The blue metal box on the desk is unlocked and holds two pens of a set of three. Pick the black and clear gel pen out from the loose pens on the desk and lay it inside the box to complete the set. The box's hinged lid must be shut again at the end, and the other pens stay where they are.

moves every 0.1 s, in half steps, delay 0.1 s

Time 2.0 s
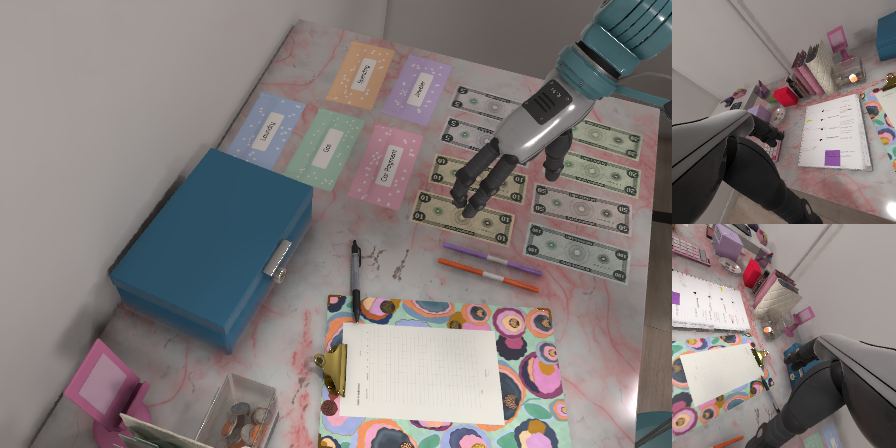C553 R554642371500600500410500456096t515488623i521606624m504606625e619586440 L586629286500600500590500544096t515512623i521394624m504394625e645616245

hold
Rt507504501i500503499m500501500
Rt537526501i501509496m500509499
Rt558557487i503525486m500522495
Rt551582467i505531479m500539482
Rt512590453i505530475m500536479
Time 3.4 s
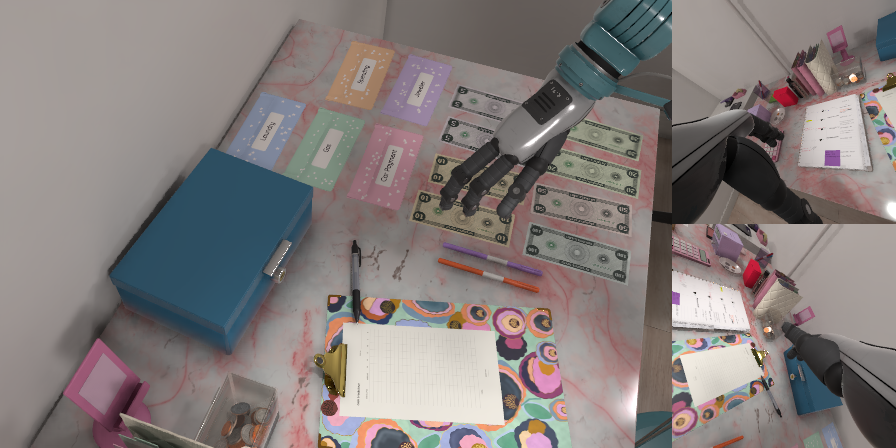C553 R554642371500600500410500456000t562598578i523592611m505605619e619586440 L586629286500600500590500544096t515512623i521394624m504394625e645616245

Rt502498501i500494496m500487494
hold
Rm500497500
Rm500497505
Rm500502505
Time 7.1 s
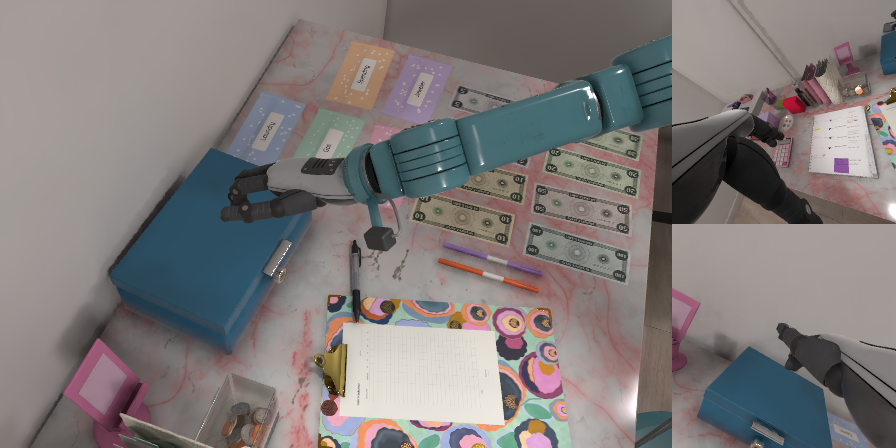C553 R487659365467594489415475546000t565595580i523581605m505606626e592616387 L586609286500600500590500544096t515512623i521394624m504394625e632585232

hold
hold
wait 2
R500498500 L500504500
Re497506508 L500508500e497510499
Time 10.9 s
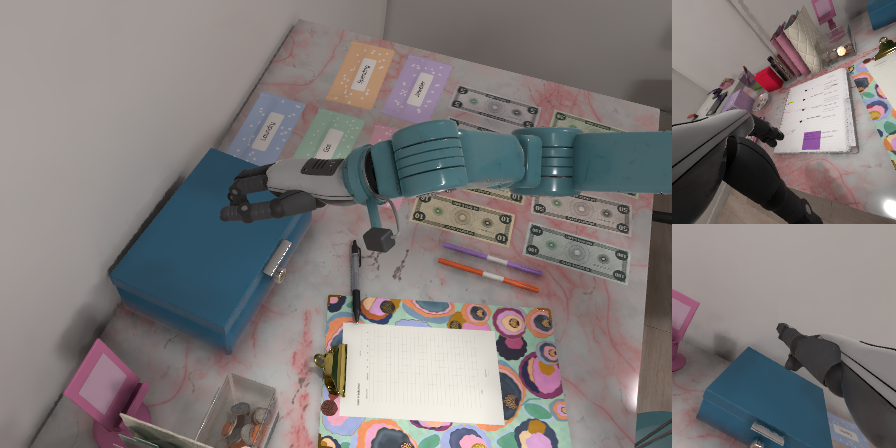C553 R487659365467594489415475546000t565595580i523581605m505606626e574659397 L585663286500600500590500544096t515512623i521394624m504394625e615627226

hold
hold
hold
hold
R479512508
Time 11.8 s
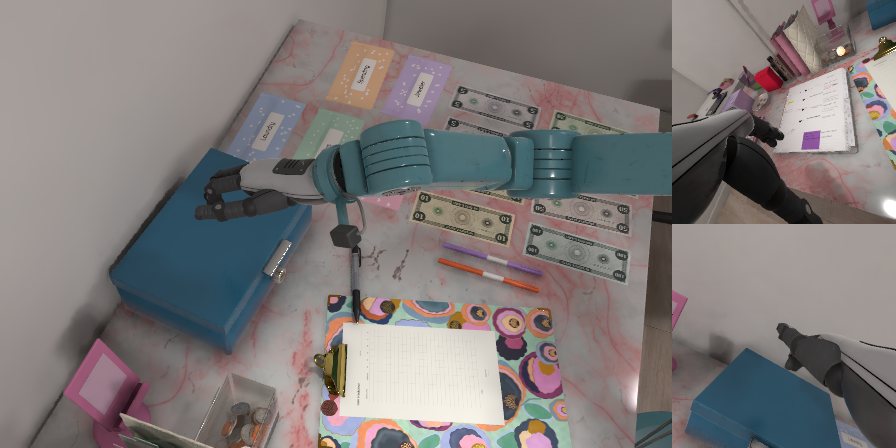C553 R475665369466593487415476546000t565595580i523581605m505606626e572658394 L585663286500600500590500544096t515512623i521394624m504394625e615627226

R413542535495500504500
R414542534
R420542532497500504500
R442542523497500504500
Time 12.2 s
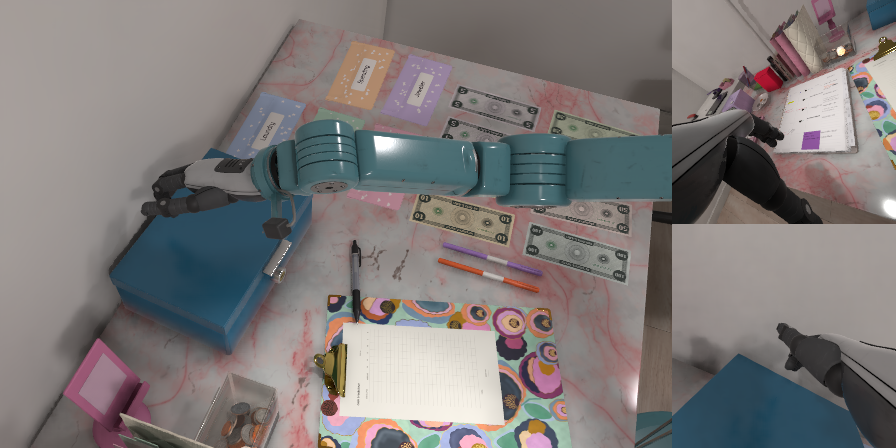C553 R457674376465593484415476546000t565595580i523581605m505606626e565652385 L585663286500600500590500544096t515512623i521394624m504394625e615627226

R467542514
R486538507
R495534503
R500530500
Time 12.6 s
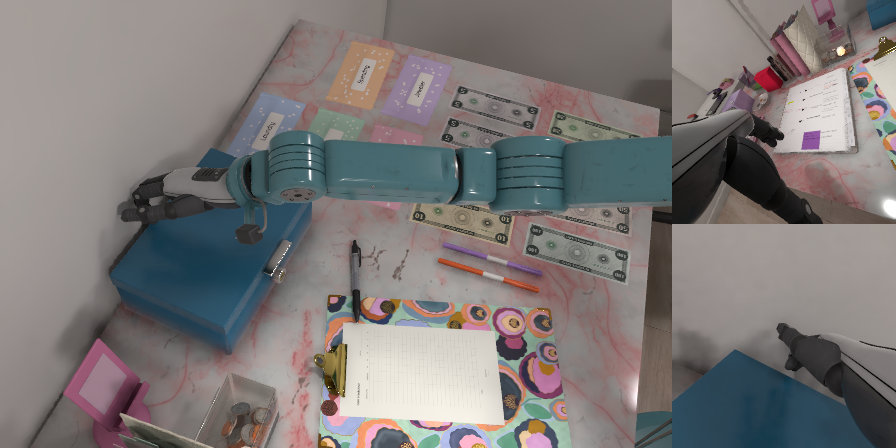C553 R452682378464592484415475547000t565595580i523581605m505606626e563650381 L585664286500600500590500544096t515512623i521394624m504394625e615627226

R502526499
R502514499
hold
hold
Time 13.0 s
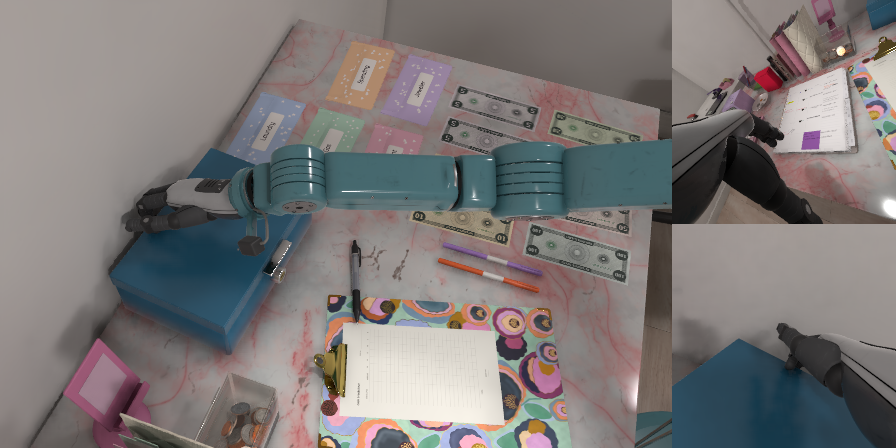C553 R453686378464592484415475547000t565595580i523581605m505606626e564652381 L585664286500600500590500544096t515512623i521394624m504394625e615627226

R502500499
R505502497
R507500497
R508500498
R507500497
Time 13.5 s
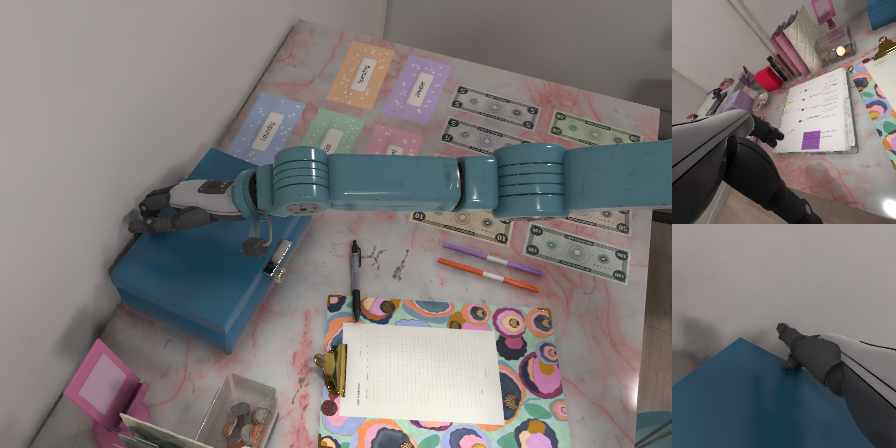C553 R454685377464592484415475547000t565595580i523581605m505606626e565653382 L585664286500600500590500544096t515512623i521394624m504394625e615627226

R509502496
R511500495m499499500
R511500495m499496500
R513500494m498492500 L502500499
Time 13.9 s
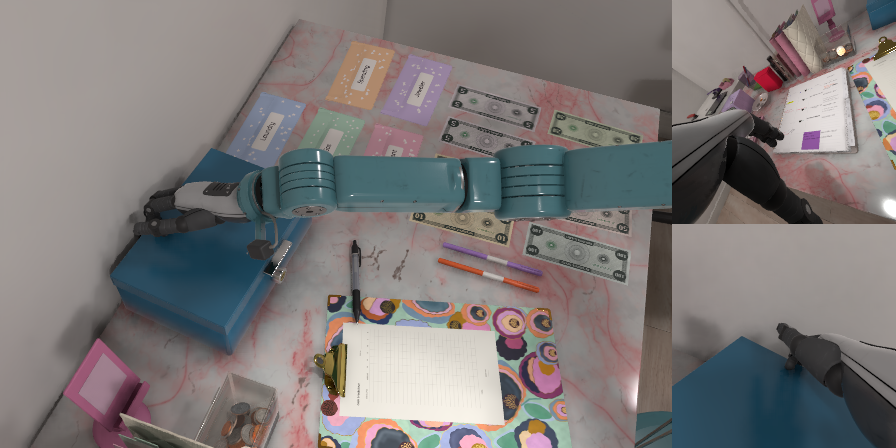C553 R456686376464592484415475547000t565595580i523581605m504610625e566656384 L585664286500600500590500544096t515512623i521394624m504394625e615627226

R513500496m499489500
R513500496m499487500
R513500496m500488501
R513500494m501492502
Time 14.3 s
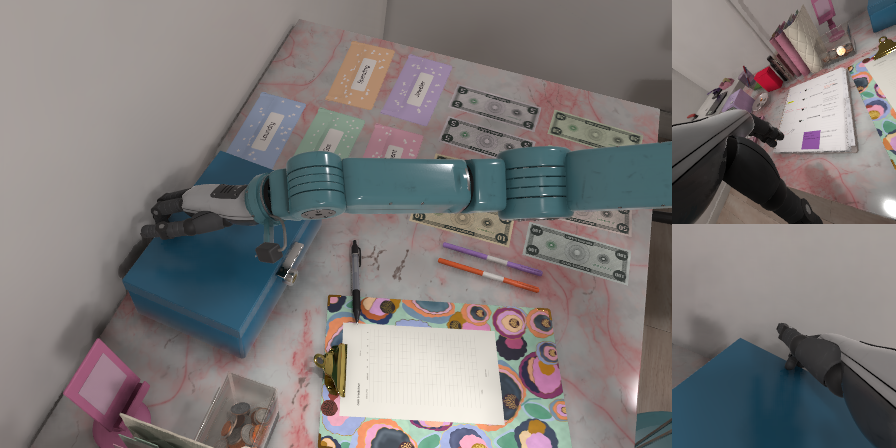C553 R458686375464592484415475547000t565595580i523580605m503602624e568658386 L586664286500600500590500544096t515512623i521394624m504394625e615627226

R513500494m502497503
R511500495m502502503
R510502493m502505501
R512502492m501507500
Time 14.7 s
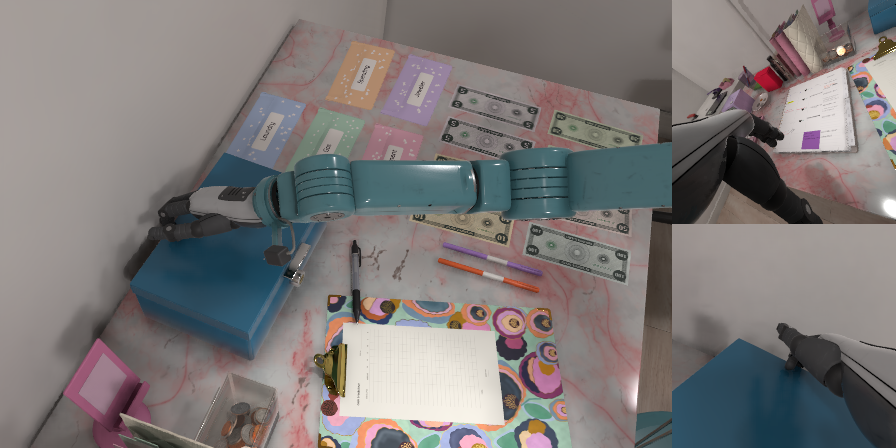C553 R461686375464592484415475547000t565595580i523580605m505606627e570660387 L586664286500600500590500544096t515512623i521394624m504394625e615627226

R512500492m500505498
R511500495m499500497
R511500495m497498498
Rm497493499
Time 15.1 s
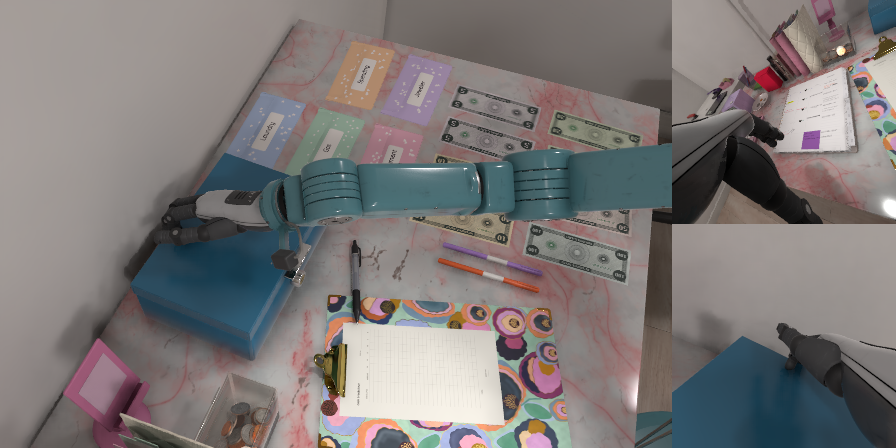C553 R463686373464592484415475547000t565595580i523580605m505614623e571661388 L585664286500600500590500544096t515512623i521394624m504394625e615627226

R502496499m497486501
R495488503m499481502
R493474503m500481503
R500458500m502486503
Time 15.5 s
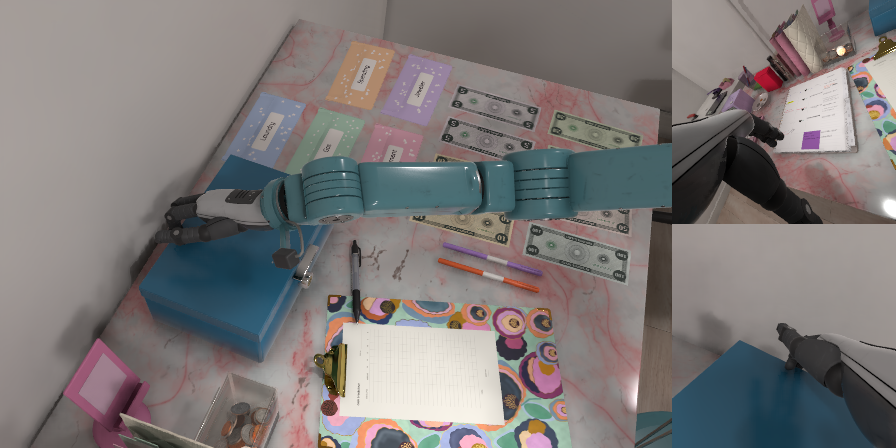C553 R462684374465592484415476547000t565595580i523580605m502599625e570660388 L585664286500600500590500544096t515512623i521394624m504394625e615627226

R511444495m504494504
R537448485506502504500m504504502e512504525
R562460472512504506500m501512499e525518533
R580472464516504506500m499511497
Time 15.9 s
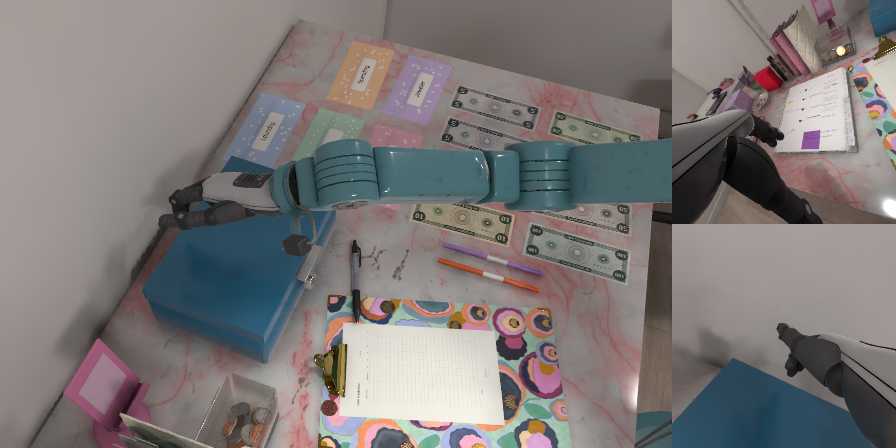C553 R470673371462592488416471547000t565596580i523580605m506599628e572661392 L586664286500600500590500544096t515512623i521394624m504394625e615628226

R587476460518502505500m498507498
R591480459520502504500
R591480459520504504500m499502499
R584482462518502505500
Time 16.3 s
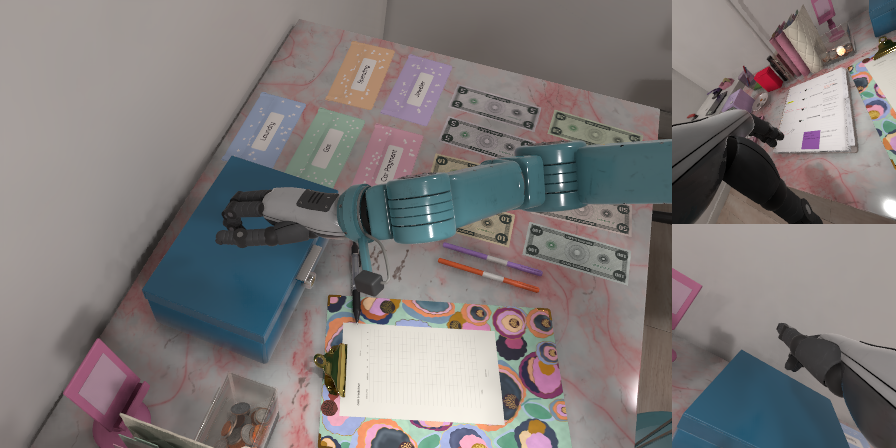C553 R488668363457590501419461544000t565595580i523580605m504606626e578666396 L586664286500600500590500544096t515512623i521394624m504394625e615627226

R575486466515502504500
R559488474512502503500
R541492480
R522496490504500500500
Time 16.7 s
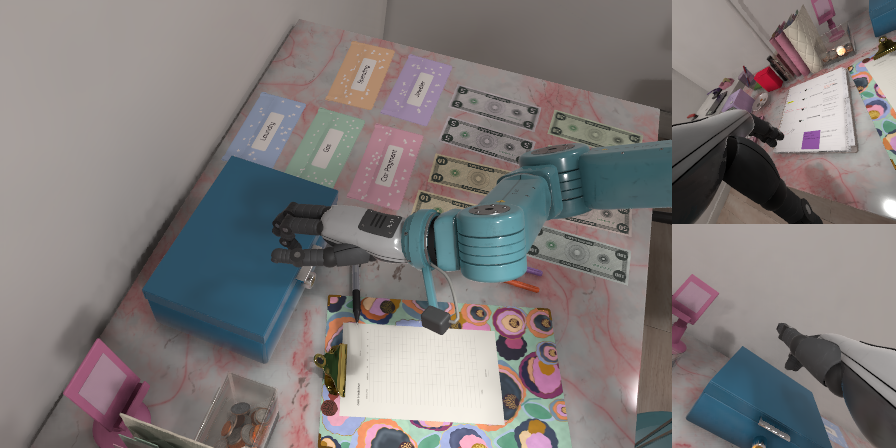C553 R501665357454589509421455541000t565595580i523580605m504607625e580668396 L586664286500600500590500544096t515512623i521394624m504394625e615627226

hold
hold
hold
Rt502498501i500501502
Rt511480513i499506511
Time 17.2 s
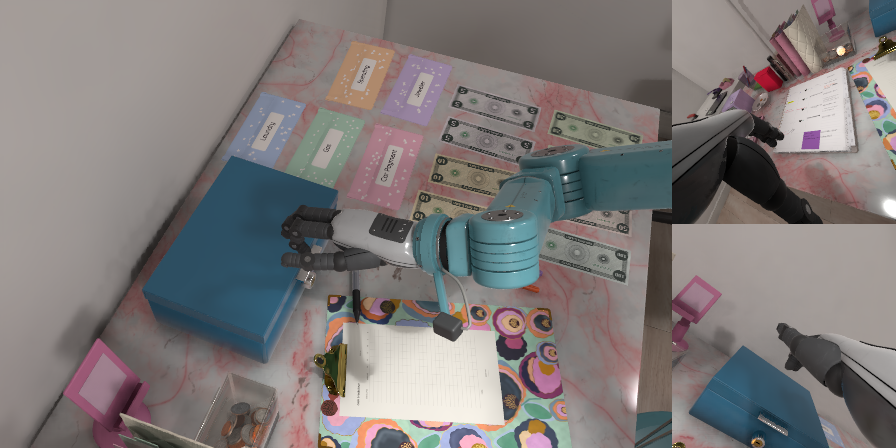C553 R502665357455588510421455541000t565595580i523581605m504607625e580668396 L586664286500600500590500544096t515512623i521394624m504394625e615627226

Rt507449532i499515518
Rt480421542i498518516
Rt443413531i499514508
Rt449438515i499506503
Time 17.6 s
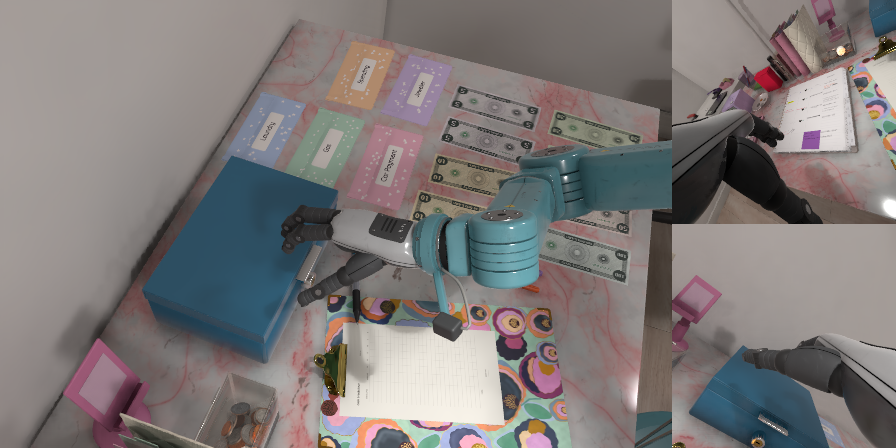C553 R502665357455589510421455541066t553522623i522601624m504607625e580668396 L586664286500600500590500544096t515512623i521394624m504394625e615627226

Rt464466500i500503501
Rt487486497i500503500
Rt493495498
R502502504503500501500t496507500i500494500m500494500
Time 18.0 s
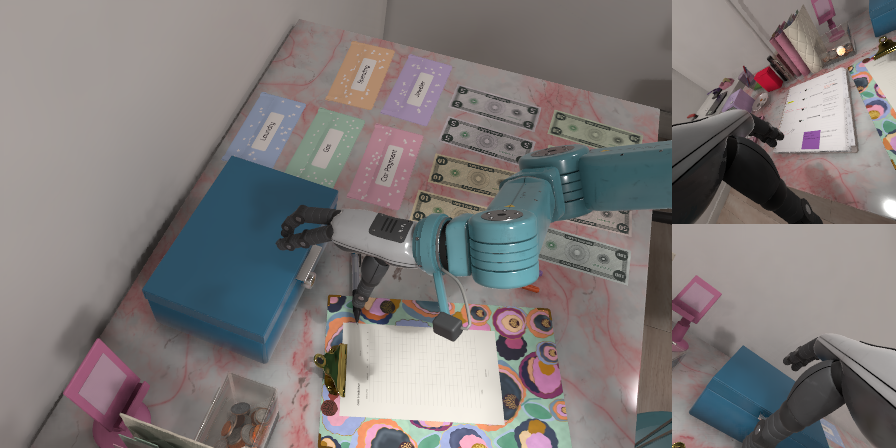C553 R502665357455589510421455541096t517488623i521605625m504607625e580668396 L586664286500600500590500544096t515512623i521394624m504394625e615627226

R507508510507500505500t498514501i500488501m500488500
R510514517511498510500t499515501i500486501m500487501e520498533
R516518524514498515500t500513500i500488500m500487500e530496543
R519522526517496516500t500512500i500489500m500488500
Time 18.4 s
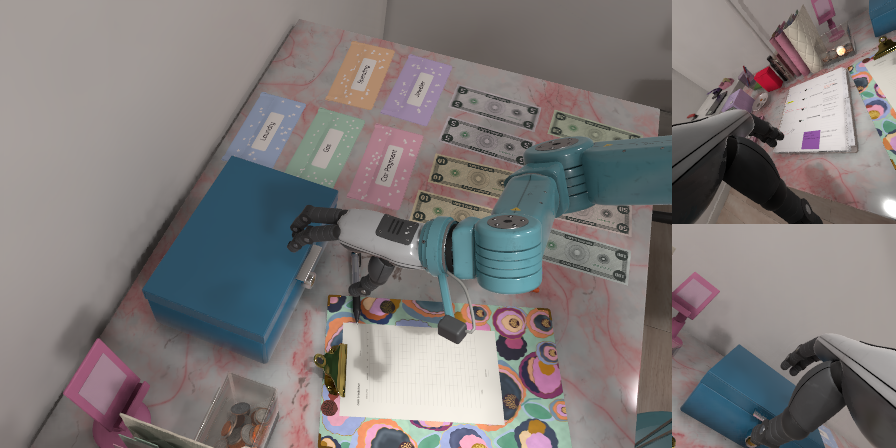C553 R504668361448584516424446537072t515504624i521590626m504593625e584668402 L586664286500600500590500544096t515512623i521394624m504394625e615628226

R520524528517496516500t500513500i500489500m500488500
R517522525514496515500t500506500i500490500m500488500
R512516521512496512500t500504500i500495500m500495500
R509510514509498509500t500503500i500496500m500495500
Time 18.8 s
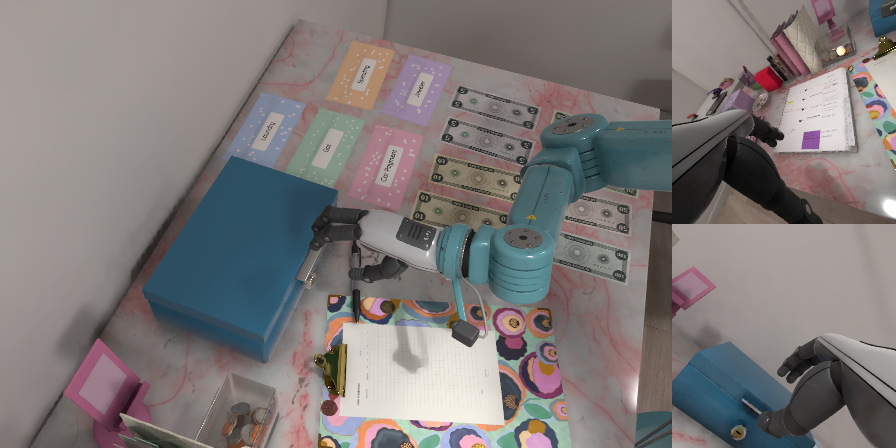C553 R507672366439576523429435528049t515514624i521578626m504579625e591667410 L586664286500600500590500544096t515512623i521394624m504394625e615627226

Rm500497500
R501502502t500506499i500494499
Rt500501500i500499500
Ri500501500
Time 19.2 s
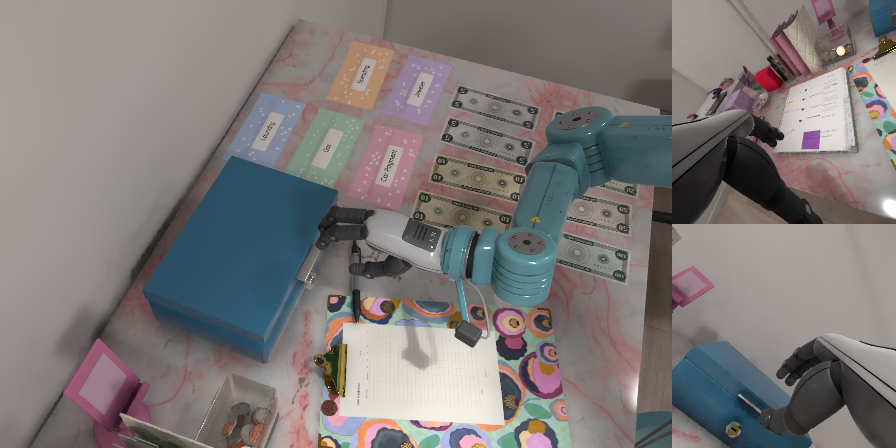C553 R508672367437574524431433527041t515519624i521574625m504576625e592667411 L586664286500600500590500544096t515512623i521394624m504394625e615627226

R495506503501500502500
R483522506503500505500
R474536510503500507500
R468544513504500509500
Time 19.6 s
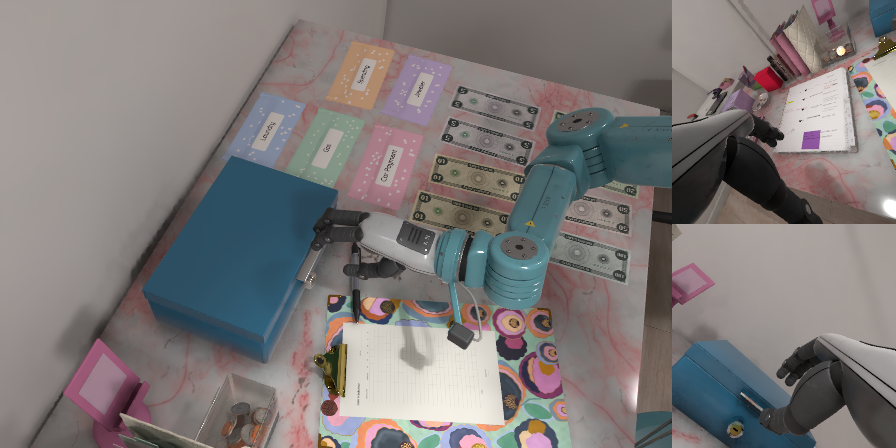C553 R504676368435572525433430526044t515517624i521576625m504576625e593668411 L586664286500600500590500544096t515512623i521394624m504394625e615627226

R467540514503500507500
R467526514503500505500
R467514514
R470506512499500503500
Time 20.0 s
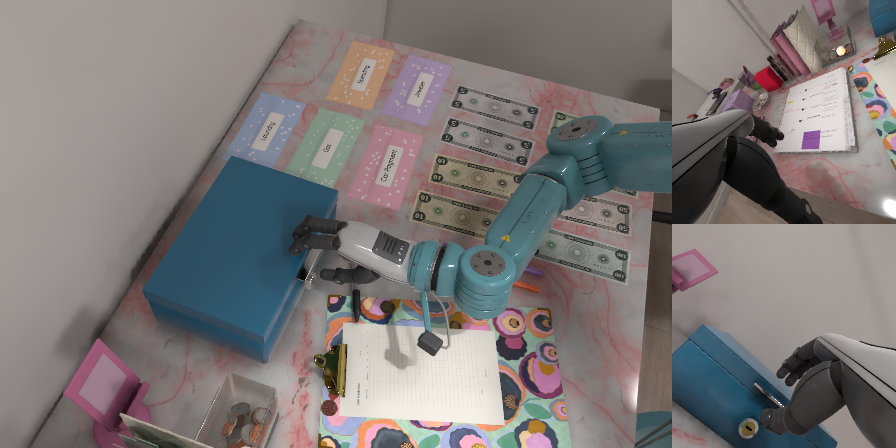C553 R497682371432568527436427524044t515517624i521576625m504576625e593670409 L586664286500600500590500544096t515512623i521394624m504394625e615627226

R476496509
R485482505499500498500e487486504
R490468503498500496500
R491452504497500495500
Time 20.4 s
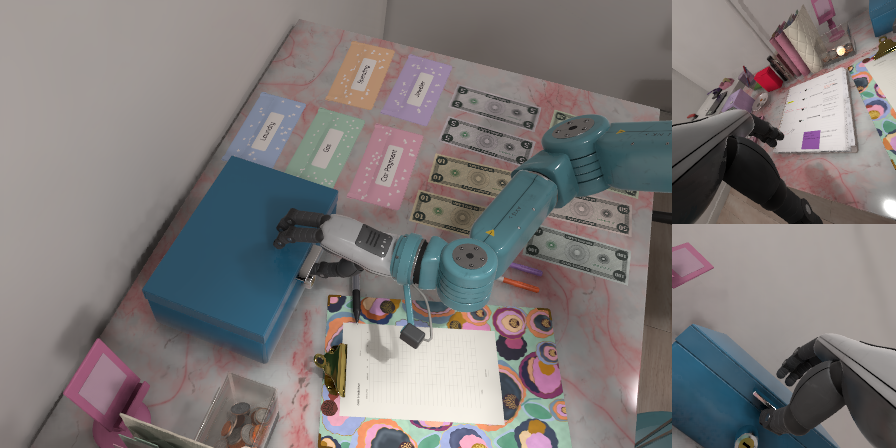C553 R493679373433569526435428525045t515516624i521576625m504576625e591668409 L586664286500600500590500544096t515512623i521394624m504394625e615628226

R487436506496500491500t500502500
R479426508497500488500t500503500
R472424511496500487500t500504500
R465424515493500486500e461460497
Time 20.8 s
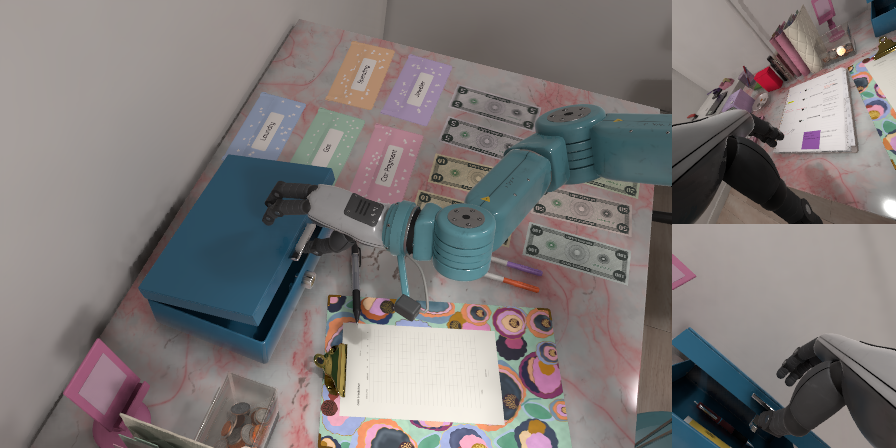C553 R489665374438575524430434527046t515515625i521576625m504576625e585662409 L586664286500600500590500544096t515512623i521394624m504394625e615627226

R458428518493500486500t500505500
R450432522495500485500
R446438521495500485500t500505499
R441444524493500486500
